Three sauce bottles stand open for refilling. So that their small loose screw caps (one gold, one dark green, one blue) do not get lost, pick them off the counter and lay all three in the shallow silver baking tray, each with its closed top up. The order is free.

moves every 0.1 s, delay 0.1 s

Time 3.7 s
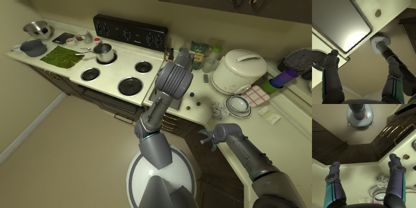C561 R562633270500600500460500592083t500450596i508549597m492549597e559565220 L532618345500600500540500408083t500550596i508451597m492451597e512555297

hold
L504503499t500496500i500504500m500504500
L511508498500499499500t500493500i500507500m500507500
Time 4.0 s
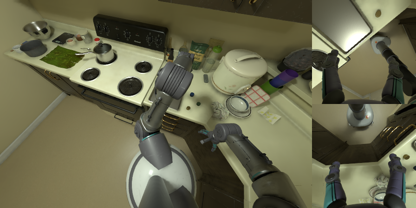C561 R562633270500600500460500592083t500450596i508549597m492549597e559565220 L532619345500600500540500408083t500549596i508452597m492452597e512556297

L519516496t500490500i500510500m500510500
L525523495501499499500t500489500i500510500m500510500
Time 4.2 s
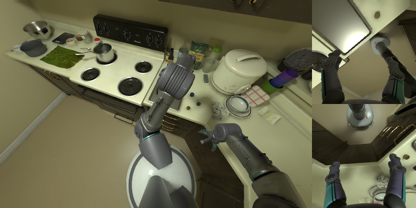C561 R562633270500600500460500592083t500450596i508549597m492549597e559565220 L536622344501600500541499409074t500543596i508458597m492458597e515557298

L528530495501498498500t500491500i500511500m500511500
L529535494501498498500t500493500i500504500m500504500
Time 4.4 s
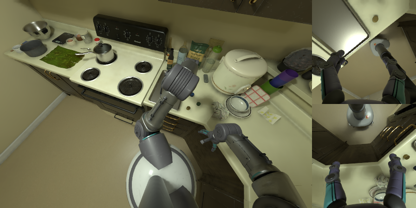C561 R562633270500600500460500592083t500450596i508549597m492549597e559565220 L541627343502600501541500409065t500538596i508462597m492462597e517558298

L528538494501498498500t500495500i500504500m500504500
L526540495501498498500t500499500i500501500m500501500
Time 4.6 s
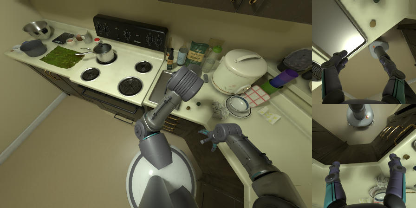C561 R562633270500600500460500592083t500450596i508549597m492549597e559565220 L548637342503600501543500410056t500534596i508466597m492466597e524564300

L523541496501498498500t500494501i500510500m500510500
L521542496502498497500t500503500i500501500m500501500
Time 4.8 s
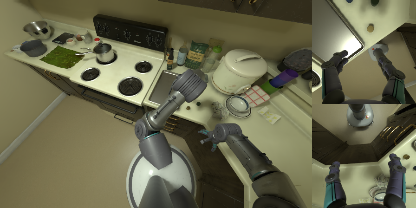C561 R562633270500600500460500592083t500450596i508549597m492549597e559565220 L552643341504600502544500410055t500533597i508467597m492467597e526566301

L519543497502497497500t500500499i500501500m500501500
L517544498t500497499i500503499m500503499
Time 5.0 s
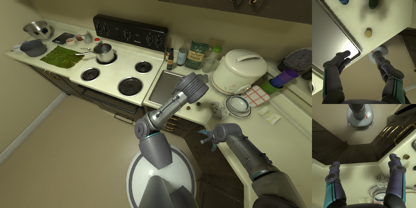C561 R562633270500600500460500592083t500450596i508549597m492549597e559565220 L557652340506600503546500411051t500533597i508471597m492471597e530572303

L514540498500498498500t500481497i500515498m500515498
L511534499501498498500t500499500i500499500m500499500
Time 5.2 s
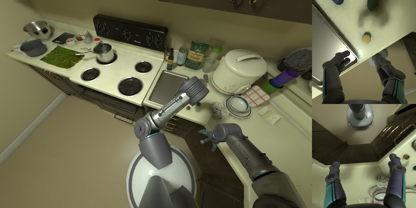C561 R562633270500600500460500592083t500450596i508549597m492549597e559565220 L561664340507600504548500412042t500527596i508475596m492475596e535581306

L507526500
L504518500501499499500
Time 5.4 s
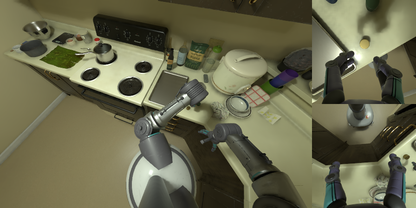C561 R562633270500600500460500592083t500450596i508549597m492549597e559565220 L562669340508600505548500412038t500525596i508476597m492476597e536584307

L502510500
L501504500
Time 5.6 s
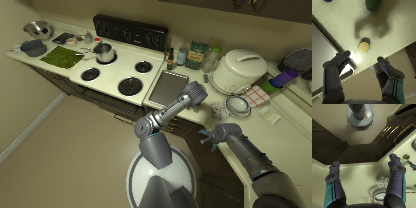C561 R562633270500600500460500592083t500450596i508549597m492549597e559565220 L563672340509599505549500413049t500530596i508470597m492470597e538588308

hold
hold
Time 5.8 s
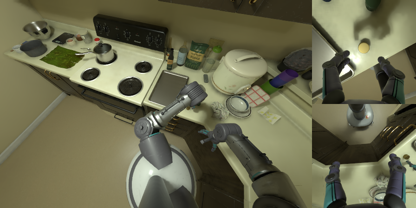C561 R562633270500600500460500592083t500450596i508549597m492549597e559565220 L563673340509599505549500413050t500531596i508470597m492470597e538588308

L500501500
L501512500
L502522501t500499500i500501500m500501500
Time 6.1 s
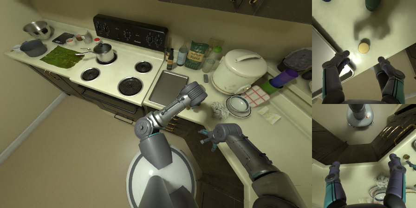C561 R562633270500600500460500592083t500450596i508549597m492549597e559565220 L563673340509599505549500413050t500531596i508470597m492470597e538589308

L502525501t500496500i500504500m500504500
L502523501i500503500m500503500
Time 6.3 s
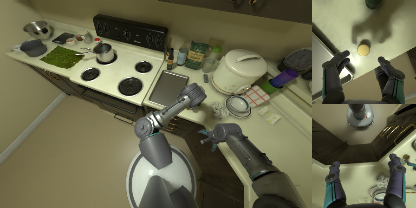C561 R562633270500600500460500592083t500450596i508549597m492549597e559565220 L564678340509599505549500413050t500531596i508470597m492470597e539592309

L501517500t500500499i500501500m500501500
L501511500t500498500i500503500m500503500
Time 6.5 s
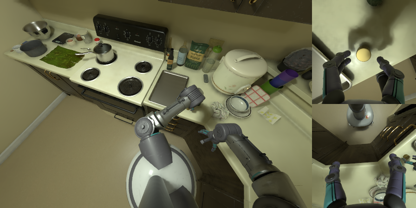C561 R562633270500600500460500592083t500450596i508549597m492549597e559565220 L564683340509600505549500413045t500528596i508472597m492472597e539597310

Lt500495500i500506500m500506500
L500501500t500491500i500509500m500509500
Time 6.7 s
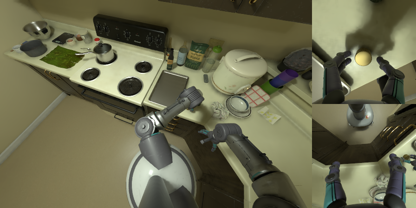C561 R562633270500600500460500592083t500450596i508549597m492549597e559565220 L565685340509599505549500413045t500528596i508473597m492473597e539599310

Lt500489500i500511500m500511500
Lt500496499i500503499m500503499
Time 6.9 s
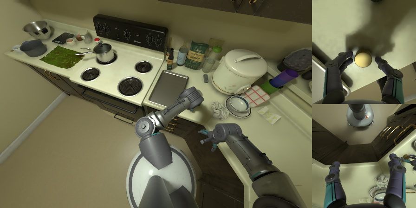C561 R562633270500600500460500592083t500450596i508549597m492549597e559565220 L565686340509599505549500413036t500524596i508477597m492477597e540600310

Lt500491498i500508498m500508498
Lt500499500i500503500m500503500
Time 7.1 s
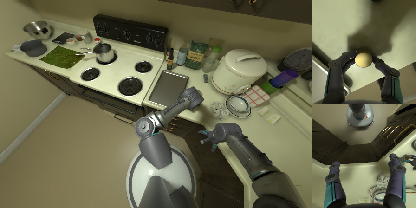C561 R562633270500600500460500592083t500450596i508549597m492549597e559565220 L565686341509599505549500413026t500519596i508482597m492482597e540600310

Lt500498500i500502500m500502500
L499497500t500493498i500505499m500505499
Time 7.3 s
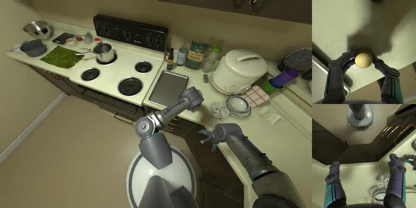C561 R562633270500600500460500592083t500450596i508549597m492549597e559565220 L565686341509599505549500413025t500518596i508483596m492483596e540600310

L499494500t500486495i500509497m500509497
L495487502t500486495i500510497m500510497
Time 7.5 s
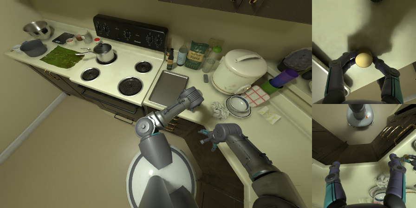C561 R562633270500600500460500592083t500450596i508549597m492549597e559565220 L565685341509599505549500413025t500519596i508483597m492483597e539599310

L490481505i500511497m500511497
L480478511t500487496
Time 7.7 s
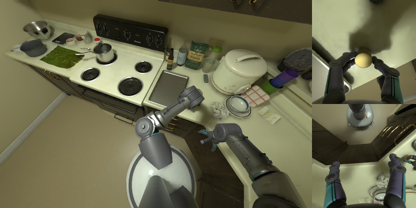C561 R562633270500600500460500592083t500450596i508549597m492549597e559565220 L564683341509599505549500413023t500517595i508483597m492483597e539597310

L470479516
L462485520
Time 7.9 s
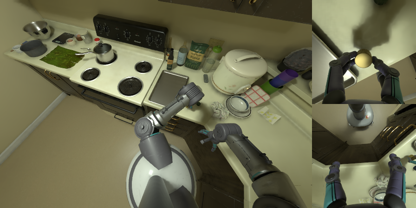C561 R562633270500600500460500592083t500450596i508549597m492549597e559565220 L558677344509599505549500413023t500517595i508483597m492483597e534590314

L458493522
L459502522
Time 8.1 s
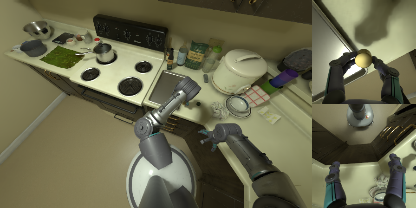C561 R562633270500600500460500592083t500450596i508549597m492549597e559565220 L552675347509599505549500413023t500517596i508483597m492484597e532588316

L462510521
L470516516
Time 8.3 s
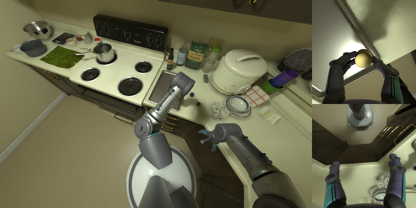C561 R562633270500600500460500592083t500450596i508549597m492549597e559565220 L543675352509599505549500413023t500517596i508483597m492484597e526587321

L479519511
L488517506
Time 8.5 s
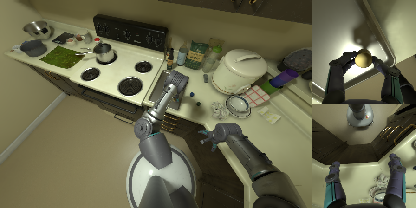C561 R562633270500600500460500592083t500450596i508549597m492549597e559565220 L537678356509599505549500413023t500517596i508483597m492483597e522589325

L495514502t500490497i500508498m500508498
L499509500t500496499i500503499m500503499
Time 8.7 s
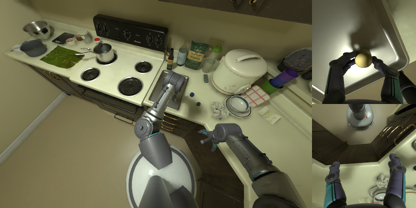C561 R562633270500600500460500592083t500450596i508549597m492549597e559565220 L534682357509599505549500413023t500517596i508483597m492483597e520592327

L500504500t500501500i500499500m500499500
hold
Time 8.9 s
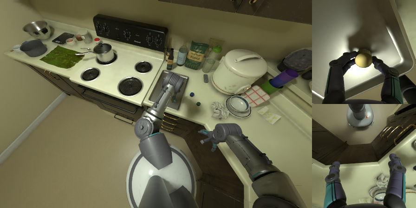C561 R562633270500600500460500592083t500450596i508549597m492549597e559565220 L533684358509599505549500413023t500518596i508483597m492483597e520594328

Lt500501500i500499500m500499500
Li500499500m500499500
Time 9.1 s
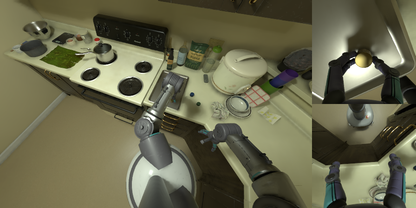C561 R562633270500600500460500592083t500450596i508549597m492549597e559565220 L533685358509599505549500413027t500519596i508481597m492481597e520594328

Lt500503500i500497500m500497500
Lt500507500i500494500m500493500
Lt500510500i500491500m500491500
L500496499t500509500i500490500m500491500
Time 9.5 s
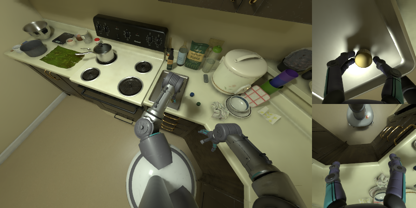C561 R562633270500600500460500592083t500450596i508549597m492549597e559565220 L533685358509599505549500413037t500525596i508477597m492476597e520594328

L502490499i500493500
L508481498m500496500
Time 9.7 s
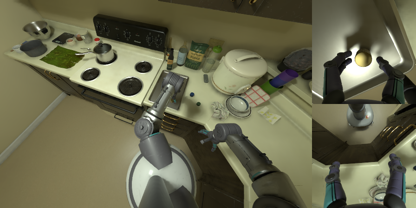C561 R562633270500600500460500592083t500450596i508549597m492549597e559565220 L534684357509599505549500413045t500529596i508472597m492473597e520594328

L516473497500500499500
L529472494502499496500
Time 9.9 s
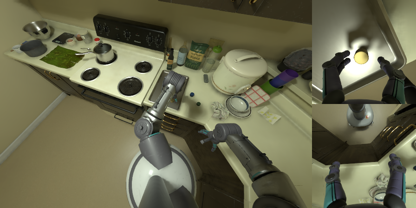C561 R562633270500600500460500592083t500450596i508549597m492549597e559565220 L536679357509599505549500413049t500530596i508470597m492470597e521591326

L542476492505497493500
L551484490505497492500
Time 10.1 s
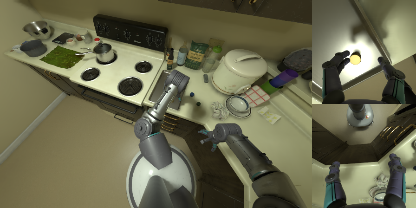C561 R562633270500600500460500592083t500450596i508549597m492549597e559565220 L546672355514599509551500414049t500531596i508470597m492470597e524585321

L554491489505497492500
L554498489505496491500
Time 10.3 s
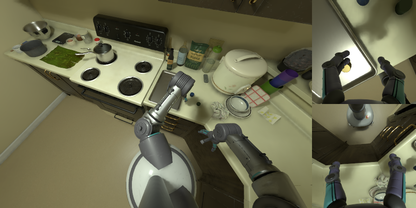C561 R562633270500600500460500592083t500450596i508549597m492549597e559565220 L554670354518598511552500415049t500531596i508470597m492470597e527585319

L553503489505496491500
L547506490505497493500
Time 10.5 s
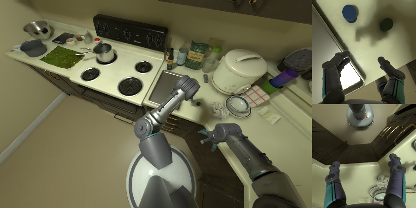C561 R562633270500600500460500592083t500450596i508549597m492549597e559565220 L566670351524596516555500416049t500531596i508470597m492470597e532587315

L539507491504498494500
L529507493503499495500
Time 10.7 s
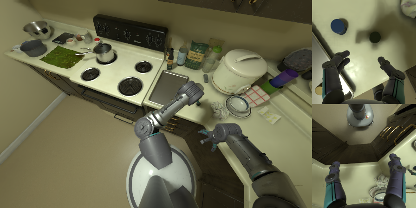C561 R562633270500600500460500592083t500450596i508549597m492549597e559565220 L576672349528594520556501417049t500531596i508470597m492470597e537591312

L519507496502499496500
L509504498
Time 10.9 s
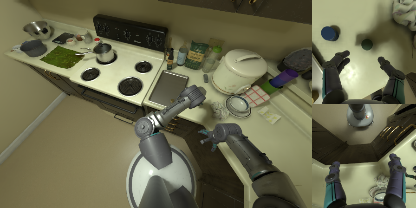C561 R562633270500600500460500592083t500450596i508549597m492549597e559565220 L581673348531593522557500418049t500531596i508470597m492470597e539595309

hold
L500500500
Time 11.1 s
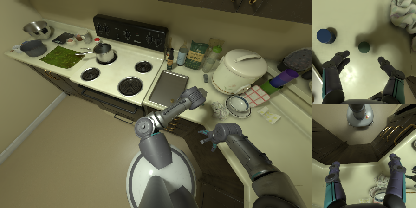C561 R562633270500600500460500592083t500450596i508549597m492549597e559565220 L583674348532592522557500418049t500531596i508470597m492470597e540597308

hold
hold
L504510503
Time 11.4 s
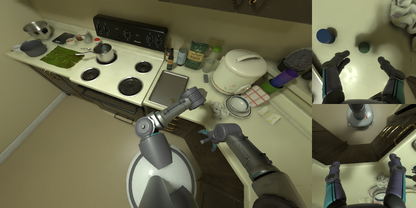C561 R562633270500600500460500592083t500450596i508549597m492549597e559565220 L583674348532592522557500418049t500531596i508470597m492470597e540597308

L508520505t500498500i500502500m500502500
L508523505i500501500m500501500
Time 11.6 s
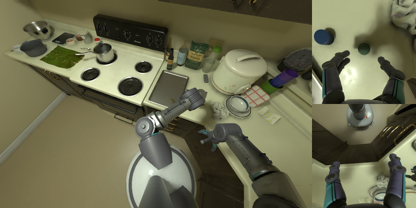C561 R562633270500600500460500592083t500450596i508549597m492549597e559565220 L584677349532592522557500418049t500531596i508470597m492470597e541600309

L507520504t500494500i500504500m500504500
L505515503t500499500i500501500m500501500
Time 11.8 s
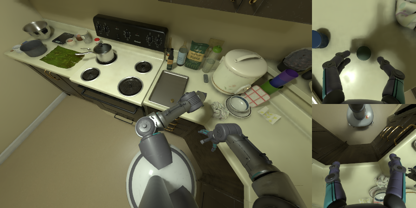C561 R562633270500600500460500592083t500450596i508549597m492549597e559565220 L586683350532592522557500418046t500528596i508471597m492471597e541609309

L503510502t500497500i500504500m500504500
Lt500495500i500507500m500507500
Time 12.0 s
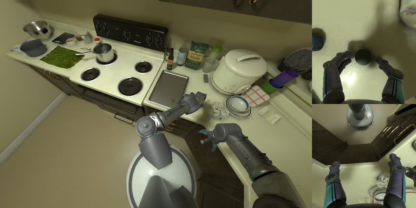C561 R562633270500600500460500592083t500450596i508549597m492549597e559565220 L587685350532592522557500418044t500527596i508472597m492472597e541612309

Lt500491500i500510500m500510500
Lt500492500
